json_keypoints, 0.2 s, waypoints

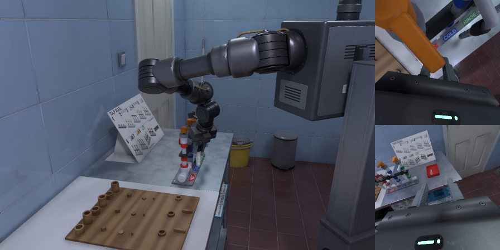R 604 -215 293, 66 67 -35, 71 -70 0, 48. L 442 309 154, 36 3 -93, 8 -100 0, 25. Camera -646 788 682, 88 -35 -33, -37 -93 -1
{"right": {"points": [525.2, -294.6, 334.5, 580.2, -190.7, 292.9, 628.5, -238.3, 293.2]}, "left": {"points": [398.8, 305.5, 266.2, 443.7, 286.2, 154.3, 440.1, 331.3, 154.2]}}

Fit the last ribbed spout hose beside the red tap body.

{"right": {"points": [525.5, -294.8, 334.5, 580.5, -190.9, 292.9, 628.8, -238.5, 293.2]}, "left": {"points": [403.1, 290.8, 266.3, 446.6, 300.1, 154.3, 437.7, 318.5, 154.3]}}
